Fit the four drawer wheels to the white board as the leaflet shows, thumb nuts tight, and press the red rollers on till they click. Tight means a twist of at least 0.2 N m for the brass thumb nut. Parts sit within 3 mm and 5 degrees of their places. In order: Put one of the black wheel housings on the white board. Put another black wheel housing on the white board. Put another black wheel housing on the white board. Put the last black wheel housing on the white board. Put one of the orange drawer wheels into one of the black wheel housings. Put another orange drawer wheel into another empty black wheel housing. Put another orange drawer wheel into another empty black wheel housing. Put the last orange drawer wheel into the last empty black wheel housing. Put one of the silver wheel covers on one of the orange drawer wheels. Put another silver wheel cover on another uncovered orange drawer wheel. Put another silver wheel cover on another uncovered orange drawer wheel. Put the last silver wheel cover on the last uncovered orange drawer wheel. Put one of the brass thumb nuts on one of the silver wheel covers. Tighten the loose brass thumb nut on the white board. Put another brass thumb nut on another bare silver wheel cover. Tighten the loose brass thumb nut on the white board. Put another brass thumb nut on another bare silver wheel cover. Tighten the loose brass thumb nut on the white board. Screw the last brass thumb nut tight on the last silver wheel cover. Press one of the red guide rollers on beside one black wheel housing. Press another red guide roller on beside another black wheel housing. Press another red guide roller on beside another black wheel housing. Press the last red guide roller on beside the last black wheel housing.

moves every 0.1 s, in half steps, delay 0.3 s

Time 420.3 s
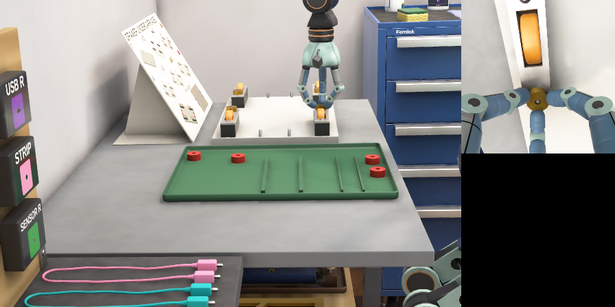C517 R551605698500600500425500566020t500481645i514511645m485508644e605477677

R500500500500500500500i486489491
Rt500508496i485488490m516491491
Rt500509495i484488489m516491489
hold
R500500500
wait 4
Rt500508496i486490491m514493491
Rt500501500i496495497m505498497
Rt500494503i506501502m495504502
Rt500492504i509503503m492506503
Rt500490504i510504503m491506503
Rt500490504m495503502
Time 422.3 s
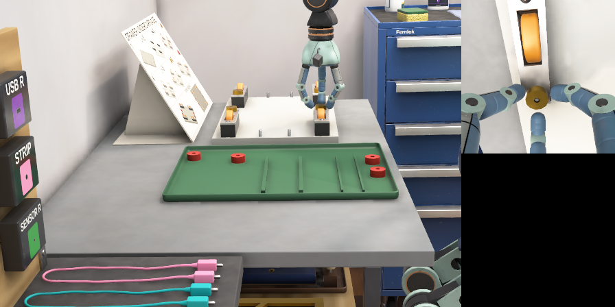C517 R551605698499600500424500565034t500474648i521512647m479512647e605477677

Rt500506497i493495496m506497497
Rt500514493i482489490m515492491
Rt500521488i472483482m524486483
Rt500523488i471482481m525486483
R498502500502514500500
R498502500502536500500m523487484
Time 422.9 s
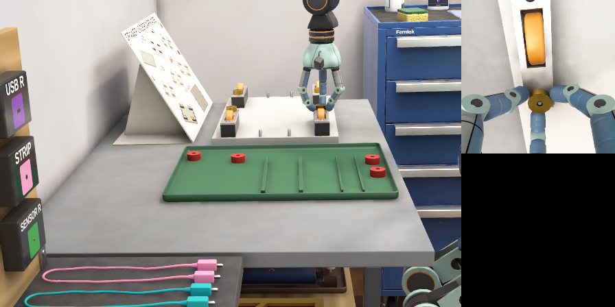C517 R551606698500600500423501564025t500480647i520512647m484509646e604477677

R498502498500550500500
R500500500500498500500
hold
Rm518490487
hold
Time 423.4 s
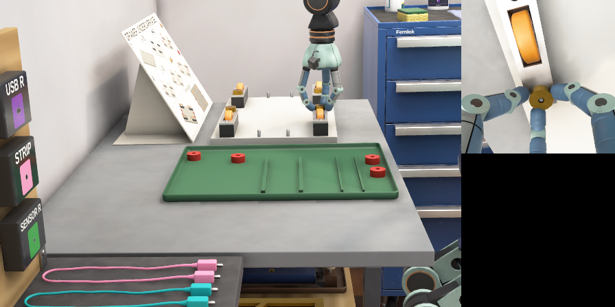C517 R552606698500600500438500579022t500480647i523511647m490506643e604477677

hold
R500484500
R500470500m518491488
R500474498t500512492i477485486m511496493
Rt500496500i496494496m491507504
